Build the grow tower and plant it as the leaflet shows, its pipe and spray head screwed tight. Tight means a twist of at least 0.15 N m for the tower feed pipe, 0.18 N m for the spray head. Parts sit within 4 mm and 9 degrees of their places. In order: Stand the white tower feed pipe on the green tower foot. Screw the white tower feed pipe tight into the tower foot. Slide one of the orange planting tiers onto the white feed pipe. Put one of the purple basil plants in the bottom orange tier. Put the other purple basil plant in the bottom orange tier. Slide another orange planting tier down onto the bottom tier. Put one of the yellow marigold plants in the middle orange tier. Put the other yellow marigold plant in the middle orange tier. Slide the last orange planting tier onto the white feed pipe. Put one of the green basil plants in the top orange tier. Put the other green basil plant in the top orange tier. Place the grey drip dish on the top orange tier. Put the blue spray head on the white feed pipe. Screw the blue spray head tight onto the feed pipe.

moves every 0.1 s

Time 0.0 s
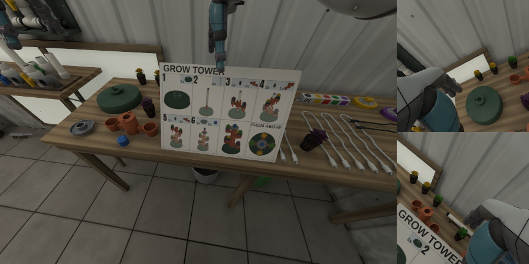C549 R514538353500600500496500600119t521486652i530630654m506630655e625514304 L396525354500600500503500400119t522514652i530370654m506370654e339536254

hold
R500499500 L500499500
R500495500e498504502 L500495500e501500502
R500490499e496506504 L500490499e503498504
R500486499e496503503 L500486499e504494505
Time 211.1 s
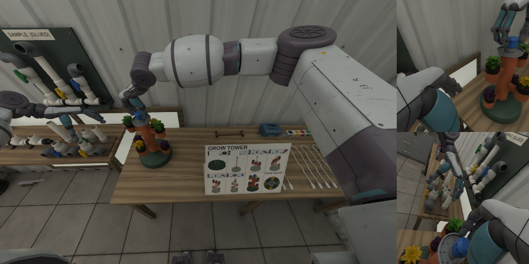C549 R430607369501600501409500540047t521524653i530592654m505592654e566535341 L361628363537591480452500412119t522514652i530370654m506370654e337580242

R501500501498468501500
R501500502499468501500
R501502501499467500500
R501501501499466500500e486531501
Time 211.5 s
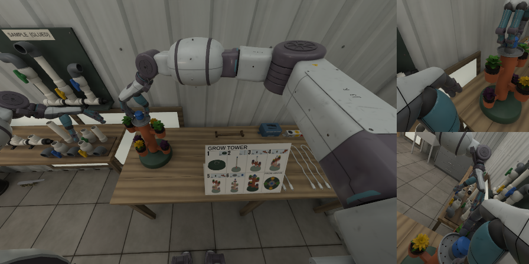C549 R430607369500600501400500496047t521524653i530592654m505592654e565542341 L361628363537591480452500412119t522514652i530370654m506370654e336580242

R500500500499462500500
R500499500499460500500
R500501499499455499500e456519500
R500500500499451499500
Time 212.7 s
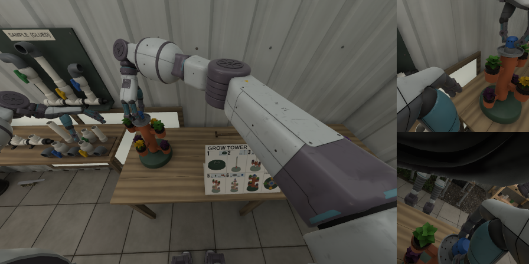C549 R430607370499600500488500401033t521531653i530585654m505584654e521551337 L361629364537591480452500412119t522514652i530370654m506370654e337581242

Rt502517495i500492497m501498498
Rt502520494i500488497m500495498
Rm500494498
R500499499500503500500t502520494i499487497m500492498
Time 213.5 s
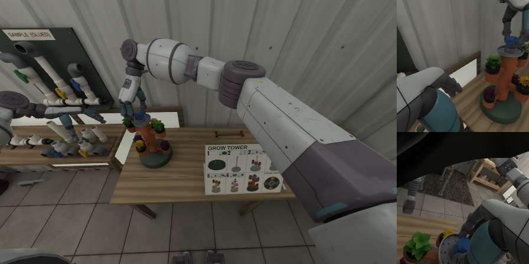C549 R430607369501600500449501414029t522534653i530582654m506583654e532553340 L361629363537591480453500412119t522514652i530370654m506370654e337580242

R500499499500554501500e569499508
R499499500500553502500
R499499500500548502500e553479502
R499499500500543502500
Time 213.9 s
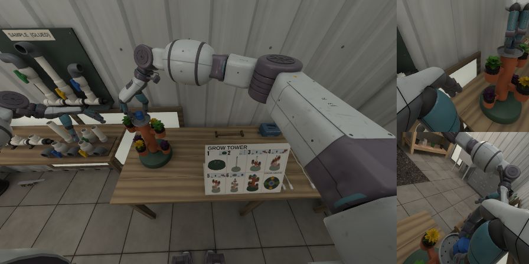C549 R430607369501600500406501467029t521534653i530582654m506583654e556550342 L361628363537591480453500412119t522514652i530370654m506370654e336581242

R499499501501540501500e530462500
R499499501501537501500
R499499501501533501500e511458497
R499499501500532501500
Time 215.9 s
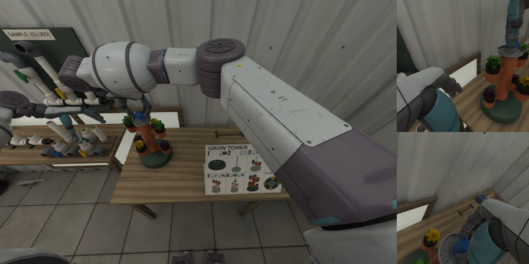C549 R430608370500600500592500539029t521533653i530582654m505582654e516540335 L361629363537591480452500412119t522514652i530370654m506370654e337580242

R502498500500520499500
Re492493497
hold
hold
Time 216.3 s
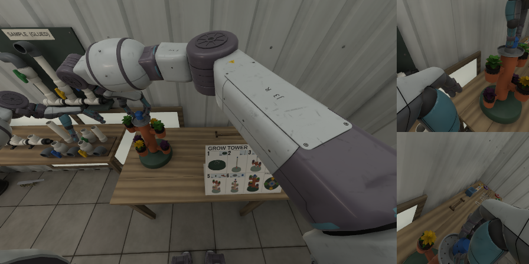C549 R430607370500600501596499527029t521533653i530582654m505582654e511537333 L361628363537591480452500412119t522514652i530370654m506370654e337580242

hold
Rt500514497i500492498m500496499
Rt500503500i500498500m500499500
R501498500499499501500t500499500i500501500m500501500
R501499500
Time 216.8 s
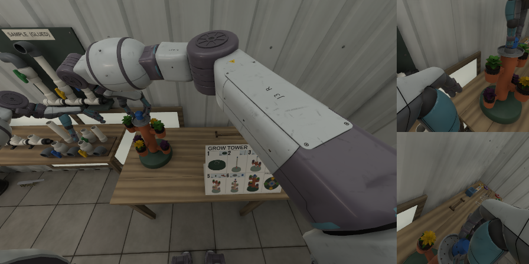C549 R430607370500600500596500528032t521530653i530583654m505583654e511536334 L361628363537591480452500412119t522514652i530370654m506370654e337580242

Ri500501500m500501500
R500500499500496500500t500501500i500501500m500502500
R500500499500486500500t500498499i500504500m500504500
R500500499500473500500t500494499i500507500m500507500e519495506
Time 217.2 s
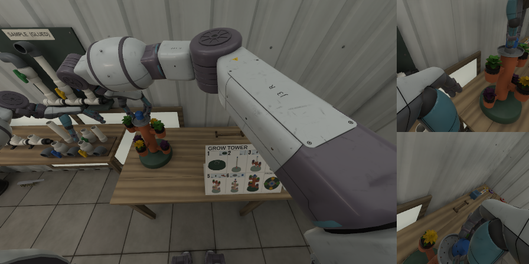C549 R430607370500600500592500539037t522529653i530586654m505586654e513535334 L361628363537591480452500412119t522514652i530370654m506370654e337580242

R500500500500459500500t500493499e532496510
R500500499500449500500t500496500i500504500e544504513
R500501499500444500500t500499501e554517515
R500500499500443501500i500501500e559521514
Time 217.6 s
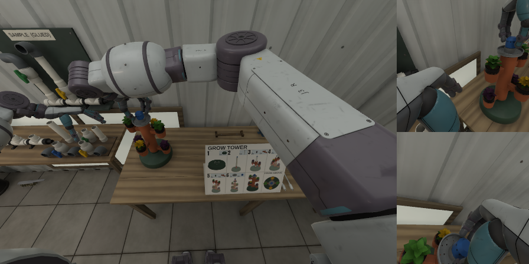C549 R429607370501600500545499589047t521523653i530591654m505591654e527537339 L361629364537591480452500412119t522514652i530370654m506370654e337581242

R500500500500444501500e562520511
R501500499500444501500
R501500499499443501500m501501500
R501499498499443501500e556504502
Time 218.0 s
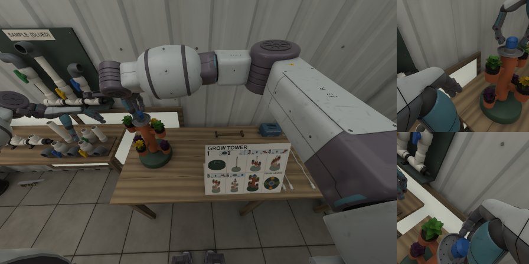C549 R429607370502600500470500595047t521524653i530591654m506592654e550542342 L361628363537591480453500412119t522514652i530370654m506370654e337580242

R501500499499447502500
R501500499499450502500e537500498
R500500500499456502500e525483498
R500498501499462502500e513469497
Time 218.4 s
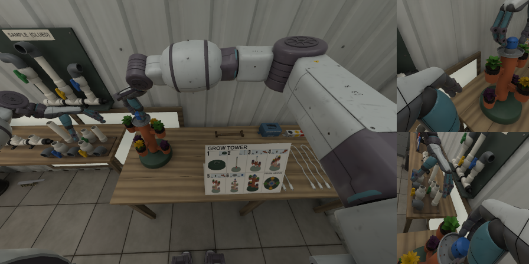C549 R429607369501600501418500557047t521524653i530591654m506592654e564540341 L361628363537591480453500412119t522514652i530370654m506370654e336580242

R500500500498466501500e506477498
R500499501499468501500e503495499
R501500501499468501500
R501501501498467501500
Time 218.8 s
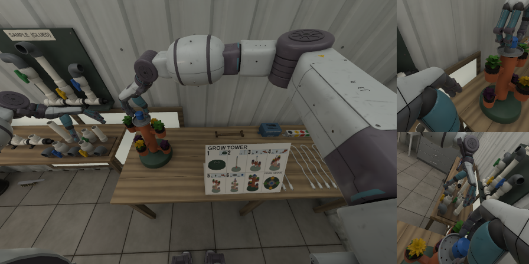C549 R430607369500600501401500515047t521524653i530591654m506592654e566537342 L361629364537591480452500412119t522514652i530370654m506370654e337581242

R501500502498467500500
R500500501499465500500e483531502
R500500500499461500500
R500500499499458500500e464523500
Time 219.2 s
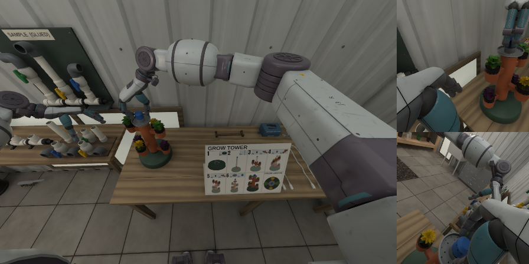C549 R430607369500600501406500465047t521524653i530591654m506592654e560549342 L361628363537591480452500412119t522514652i530370654m506370654e336580242

R500500500499453499500
R500499501500449499500e441506496
R499502500499446499500
R499500501499446499500t500502500m500499500e428493490
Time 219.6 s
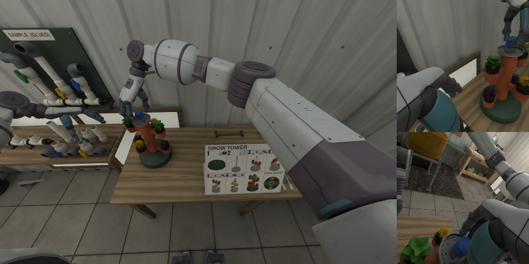C549 R431607370498600500451499413047t521524653i530591654m506592654e540554341 L361629363537591480452500412119t522514652i530370654m506370654e337581242

R498499500499455498500t500506500i500496500m500495500
R499499499500468498500t500509500i500493500m500492500
R500500499501483498500t500510500i500490500m500490500
Rt500501500i499500500m499500500
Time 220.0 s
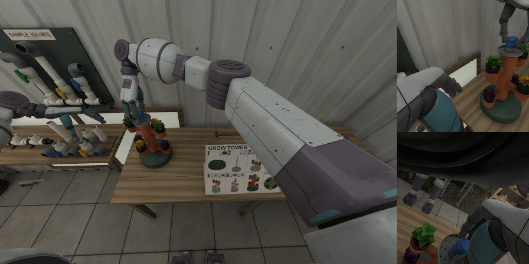C549 R431607370499600500488500401032t522531654i530584655m506584655e522552338 L361629364537591480452500412119t522514652i530370654m506370654e337581242

Rt500506498i500499499m500501499
Rt501515496i500493498m500498498
Rt502521494i500488497m500494498
hold
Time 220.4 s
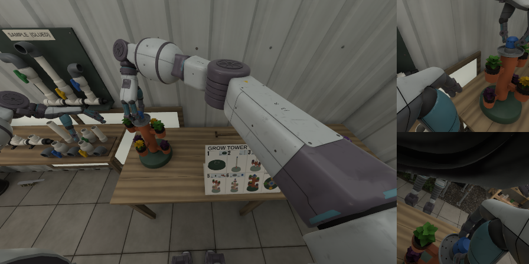C549 R430608370500600500488500401030t522534652i530584654m506585654e521552337 L361629363537591480452500412119t522514652i530370654m506370654e337581242

Rt502521494i500487497m500492498
R500499499500506500500
R500499499500519500500
R500499499500533500500i499488497e543504510
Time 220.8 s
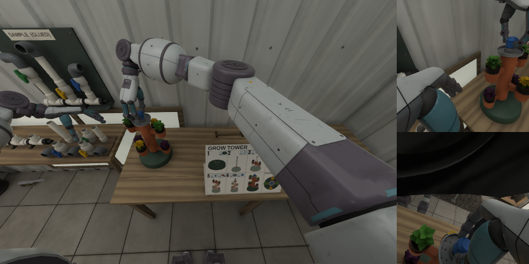C549 R431608370501600500472501404029t522534653i531583654m506584654e525553338 L361629364537591480453500412119t522514652i530370654m506370654e337581242

R500499499500546500500
R500499499500552501500e568502510
R500499499500554502500
R499499499500551502500e560489504
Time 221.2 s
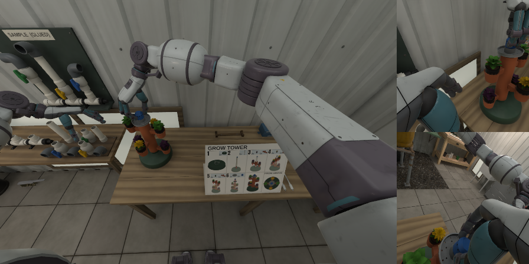C549 R430607369501600500417501445029t522534653i530583654m505584654e548553342 L361628363537591480453500412119t522514652i530370654m506370654e336580242

R499499500500546502500e548475501
R499499500500542501500
R499499500501539501500
R498499501501535501500e517462498
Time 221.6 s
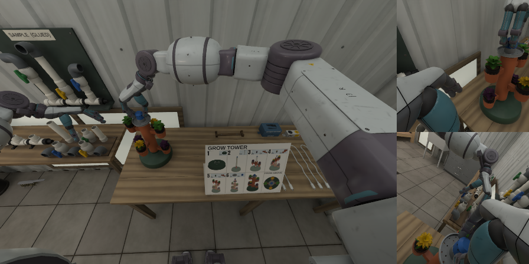C549 R430608369501600500400501499029t522534653i530583654m505584654e563542342 L361629364537591480452500412119t522514652i530370654m506370654e337581242

R499498501501532501500
R499499501500532501500e503464497
R499499501500532501500e502484498
R499499502501533500500e501508501
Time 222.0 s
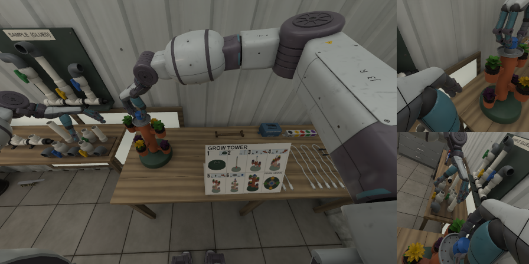C549 R430608369500600499409500541029t522534653i530583654m505583654e565529341 L361628364537591480452500412119t522514652i530370654m506370654e337581242

R499499502501533500500e499528503
R499499502501536500500e493541503
R499499503500543500500e483538502
R499499503500550500500
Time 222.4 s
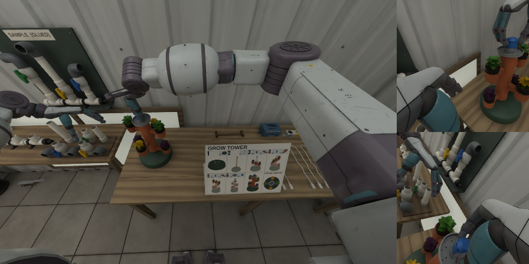C549 R429608369499600499442501582029t523533653i530583654m505583654e562543342 L361628364537591480452500412119t522514652i530370654m506370654e336580242

R499499503501554499500
R500499503501556498500e447497499
R500499503501557498500e442490497
R501499503501557498500
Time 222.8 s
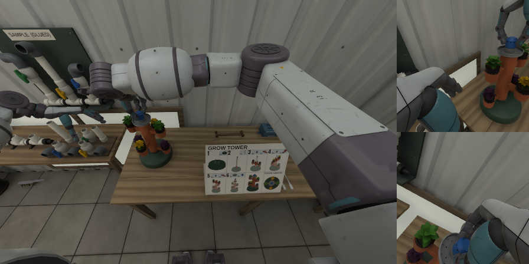C549 R429608370499600499515501599029t522533653i530582654m505583654e545544342 L361628363537591480452500412119t522514652i530370654m506370654e337580242

R501499503500557498500e440504491
R502499502500557498500e442508488
R502499502500557498500e444494486
R502499501500554498500e449475485
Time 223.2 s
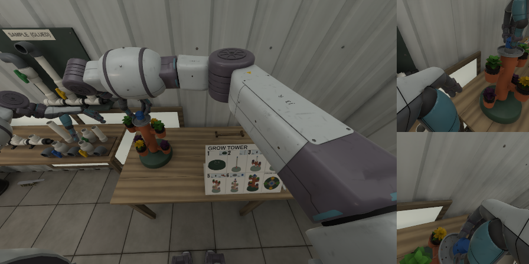C549 R429608370499600500580501560029t522533653i530582654m505583654e523546338 L361629363537591480452500412119t522514652i530370654m506370654e337580242

R502498501500543498500e460469487
R502497500500529499500e473477490
R502498500499515499500
hold
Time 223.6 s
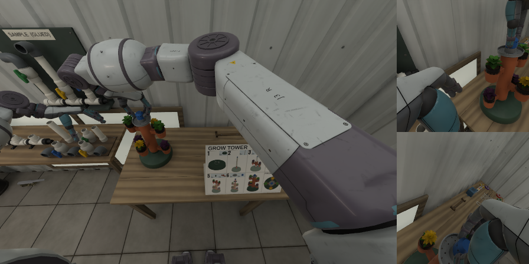C549 R429608370500600501596500528029t521533653i530582654m505583654e511537334 L361628364537591480452500412119t522514652i530370654m506370654e337580242

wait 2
Rt501521494
Rt501510498i500495499m500497499
Rt500499500i500500501m500499500
Ri500501500m500501500
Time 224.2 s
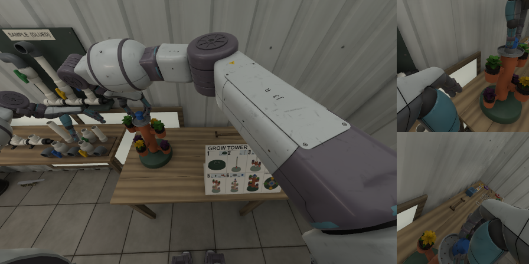C549 R429607370500600501596500528032t521531653i530583655m505583654e511537334 L361629363537591480452500412119t522514652i530370654m506370654e337580242

R501499500499499500500
Rt500501500i500501500m500502500
R501500500500497500500t500500499i500502500m500502500
R500499499500486500500t500496500i500505500m500505500e509489503
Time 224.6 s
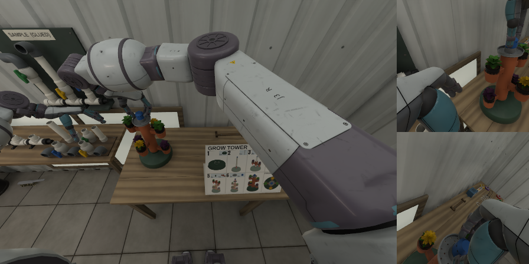C549 R430607371500600500595500531036t521529653i530585654m505586654e511537334 L361629363537591480452500412119t522514652i530370654m506370654e337581242

R500500499500472500500t500493500i500506500m500506500e520493507
R500499499500458500500i500505500e534498512
R501501499500449500500t500497500e546508515
R500500499500444501500i500502500e555515515
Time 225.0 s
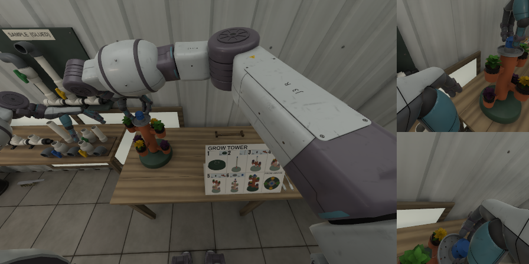C549 R429607370501600500562499579047t521523653i530591654m505591654e523536338 L361629363537590480452500412119t522514652i530370654m506370654e337580242

R500499499499443501500t500501500
R500500499499442501500
R501500499500442501500m501501500
R501501498500442501500e559500505
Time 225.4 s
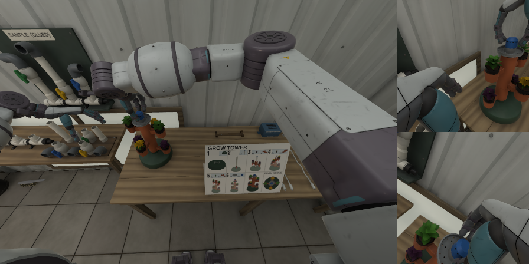C549 R429607370501600500487500599047t521524653i530592654m506592654e545538342 L361629364537591480453500412119t522514652i530370654m506370654e337581242

R501500498499443501500
R501500499499448501500e546504500
R501499500499453502500e536504498
R500499500499457502500e524488497
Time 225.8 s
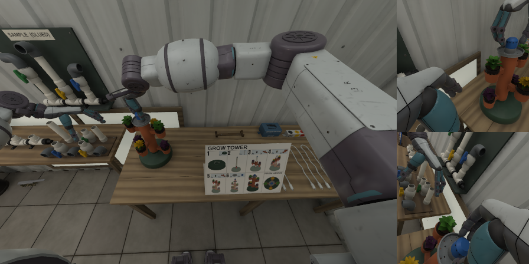C549 R429607369501600501426500567047t521524653i530592654m506592654e562538342 L361628363537591480453500412119t522514652i530370654m506370654e336580242

R500500500498462502500e513476497
R500500500499466501500e504474498
R500500501499468501500
R500500501498468501500e501520502
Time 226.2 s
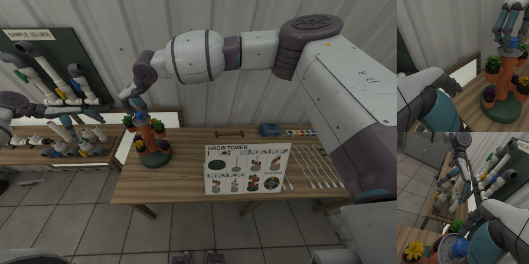C549 R430607369501600501403500525047t521524653i530592654m506592654e565530341 L361628363537591480452500412119t522514652i530370654m506370654e337580242

R501500501498468501500
R501500501499468501500
R501501500499466500500
R500501500499462499500e474532501
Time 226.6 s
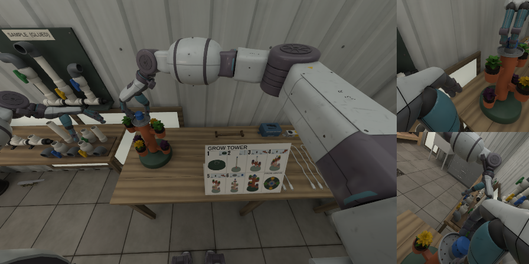C549 R430607369500600501402500480047t521524653i530592654m506592654e563544342 L361628363537591480452500412119t522514652i530370654m506370654e336580242

R499500500499458499500
R499501500499453499500e452518499
R500501500499449499500
R500500500499445499500e431501494
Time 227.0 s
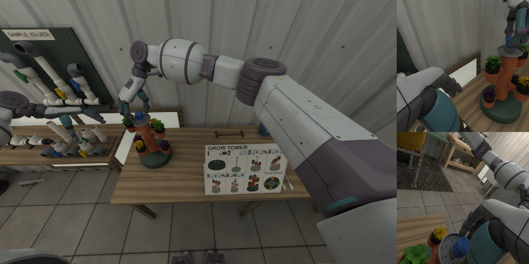C549 R431607369499600501435500424047t521524653i530592654m506592654e546552341 L361628363537591480452500412119t522514652i530370654m506370654e337580242

R499500500499444499500
R499499500500451498500t500504500i500497500m500497500
R499500499500464498500t500507500i500493500m500493500e448491488
R500499500501479498500t500510500i500490500m500491500
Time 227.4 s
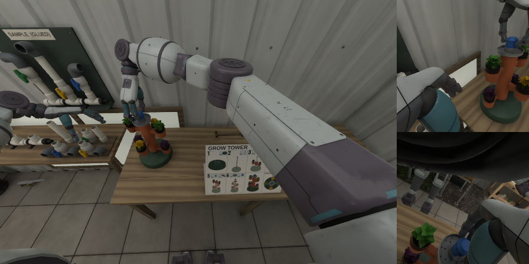C549 R431607370498600499490499401037t521529653i530587655m506587654e523551338 L361629363537591480452500412119t522514652i530370654m506370654e337581242

R501499500501491498500t500509500i500490500m500490500
Rt500504499i499498499m499500500
R500500500500500499500t501512497i499494498m500500499
R500501500t503521494i499489496m500497498
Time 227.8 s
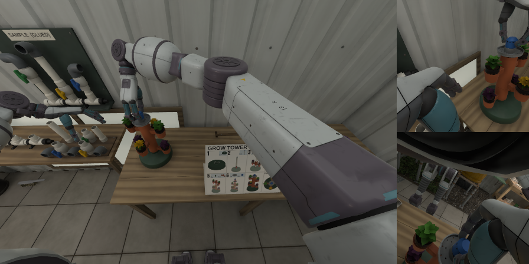C549 R430607370499600500494500400031t521533653i530584654m506584654e519550337 L361629363537591480452500412119t522514652i530370654m506370654e337581242

Rt503521494
Rt502515497i500490498m500495499
R500500499500504500500t502516497i500489498
R500500499500515500500t502518495i500488497m501494498
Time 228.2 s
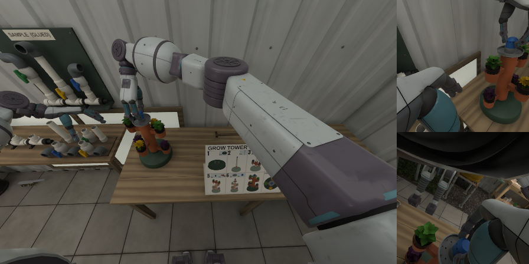C549 R430607370500600500491500400030t521533653i530583654m506583654e519550337 L361629364537591480452500412119t522514652i530370654m506370654e337581242

R500500499500529500500t503521494i500487496m501494498
R501500500500544500500t503523493i499486496e557506513
R501500500500553500500m500494498
R500500499500556501500e572499509
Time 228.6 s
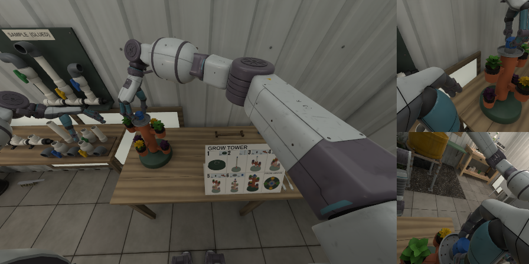C549 R430607369502600500435501424029t521534653i530583654m506583654e538552341 L361628363537591480453500412119t522514652i530370654m506370654e336580242

R500500499500555502500
R499499500500550502500e555478502
R499499500500545502500e542467500
R499499500501541501500
